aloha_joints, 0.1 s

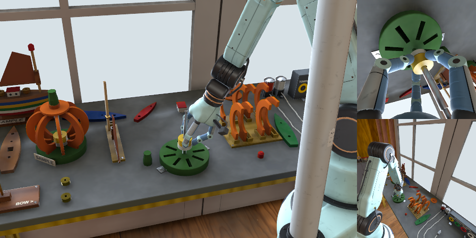R joints -14 18 135 78 13 -120, 361 164 77, 20 32 -93, 49 79 37, 31, tips 0 -13 145, 24 13 146, -26 14 146. Torso joints 278. Base. Camera -351 691 737, 69 -47 -55, -55 -84 3
[-0.250, 0.320, 2.358, 1.357, 0.235, -2.089, 0.22, 0.000, -0.013, 0.145, 0.024, 0.013, 0.146, -0.026, 0.014, 0.146, 0.278, 0.000, 0.000, 0.000]

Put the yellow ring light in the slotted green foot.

[-0.248, 0.376, 2.361, 1.624, 0.230, -2.365, 0.11, 0.000, -0.009, 0.143, 0.011, 0.009, 0.141, -0.013, 0.011, 0.142, 0.278, 0.000, 0.000, 0.000]
